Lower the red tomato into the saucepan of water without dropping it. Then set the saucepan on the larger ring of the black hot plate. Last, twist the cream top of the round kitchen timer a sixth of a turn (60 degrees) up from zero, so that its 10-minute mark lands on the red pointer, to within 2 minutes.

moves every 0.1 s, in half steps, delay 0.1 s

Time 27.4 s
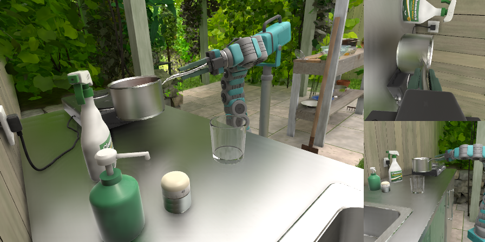C522 R498528435405520478480402495017e569533508

R449462541496508514500
R444474546499508513500
R439482554499510513500
R437492560498512511500
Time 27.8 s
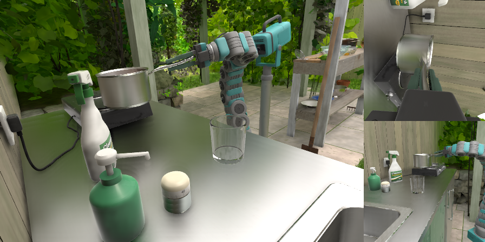C522 R485522445403518485482402497018e562533511

R437496560497510512500
R439494559497510512500
R439494559500512512500e469514528
R441494555501512510500
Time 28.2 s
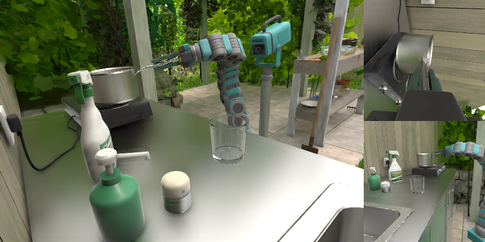C522 R472523456402518491482402498018e557534515

R449494546499508513500
R459494541499506513500
R473494528500506512500
R484492514
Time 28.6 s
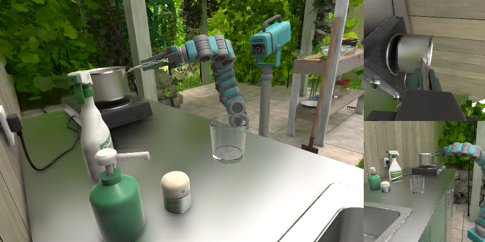C522 R461523466402518498482402499018e551535519

R493492503
R499490502
hold
hold
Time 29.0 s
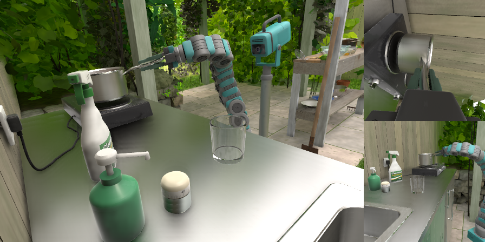C522 R459524467402519498481402499018e549536519

R502490501498500518500
R502490501499502521500
R502492501
R502496504
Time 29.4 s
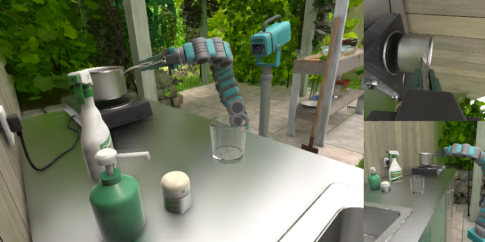C522 R459524467401515498485401500018e550536520

R501500503499500513500
R501502503
R501504505500500516500
R502508504
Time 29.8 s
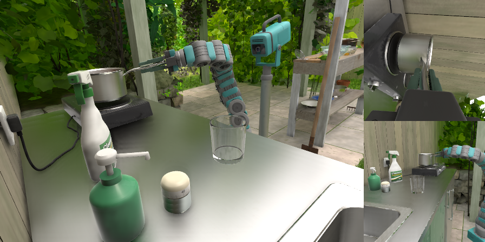C522 R459526467401514498486401500018e550537521

R502506501
R501506503501500510500
R500504504501502505500
R501500503500502504500
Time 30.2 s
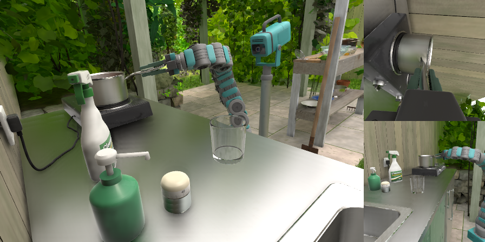C522 R459530468401516498484401499018e549538522

R503500499499500502500
R501500498498500499500
R501498498500500500500
R501498498
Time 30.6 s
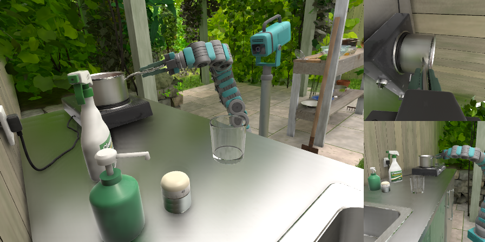C522 R460530468402521499479402500015e549537521

hold
hold
R501500498500500496537
hold
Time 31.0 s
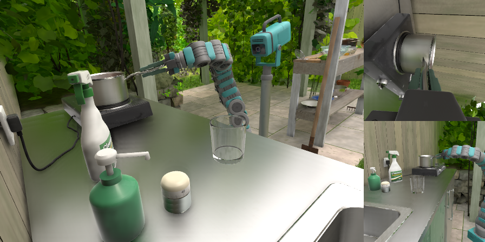C522 R460530468402522498478402500015e549537521

hold
hold
hold
hold
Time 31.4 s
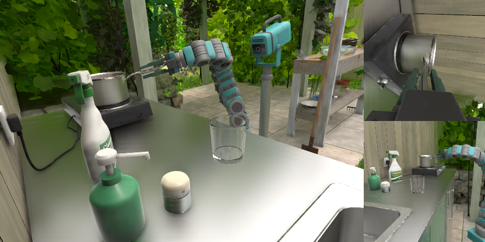C522 R460530468403522498478402500031e549537521

hold
hold
R498500499500500500524
R501500491
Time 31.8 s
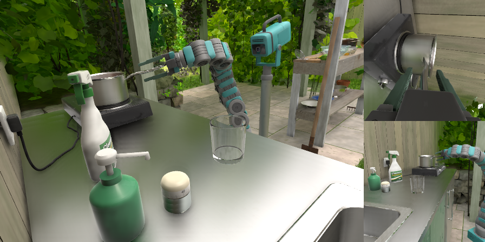C522 R460530468403523498477403500052e549537521

R505500480e497498482
R512498461e502496466
R516494447e510490450
R516478447e514484443
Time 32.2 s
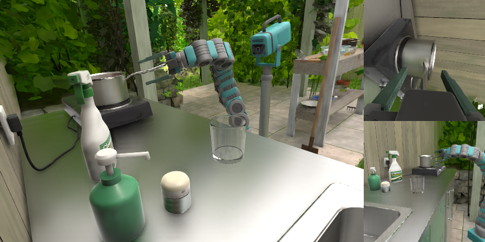C522 R462530462403523498477403500076e549537517

R511462455e513482445
R505462473
R501470487
R500482493
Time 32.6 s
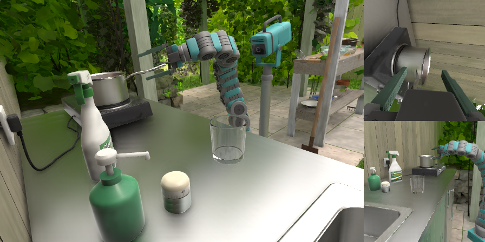C522 R464523454403523498477403500076e552533505

hold
hold
hold
hold
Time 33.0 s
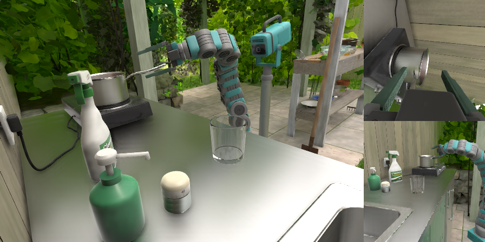C522 R464522453403523498477403500076e552533505

hold
R500502500
R500506496499500497500
R500514488499500495500
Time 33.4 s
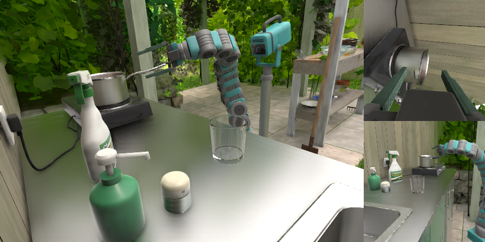C522 R464522453403523498477403500076e552533505

R500524481498498492500e503498488
R501532475498496487500e504496486
R503540469496494484500e503496483
R506548459495494481500e502498478
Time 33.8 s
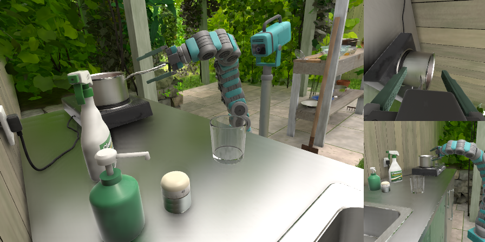C522 R464528449405530496470405501076e552532502

R508554453494494480500e501498472
R509558442491492476500e500500469
R512560437488490474500e499500467
R517560430486490473500e498500466
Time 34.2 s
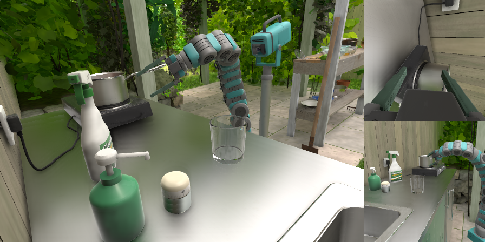C522 R466540438411545489454411504076e553532496

R521560424484488472500e495500462
R524558414483486471500e493502461
R526552411480486471500e489504460
R530548406478486470500e483504459
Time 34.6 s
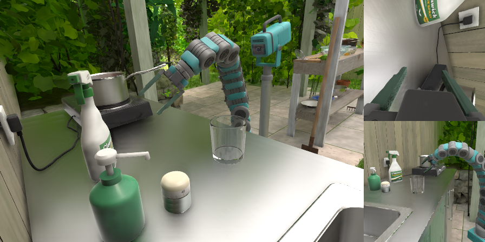C522 R472554418426562474434426510076e552532485

R533544400477486469500e479506457
R533534396474486470500e477508458
R531524395471486471500e474512458
R531514395471484471500e470512461
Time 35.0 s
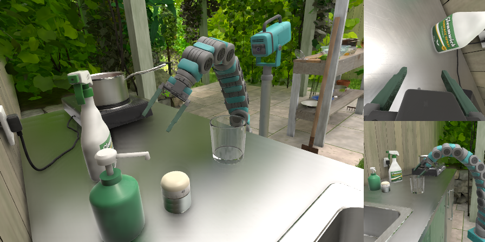C522 R479562395445571455418445514076e547534475

R531506399470484472500e468514464
R529498403469486474500e466516468
R526490411469486474500e465518469
R525484417471486475500
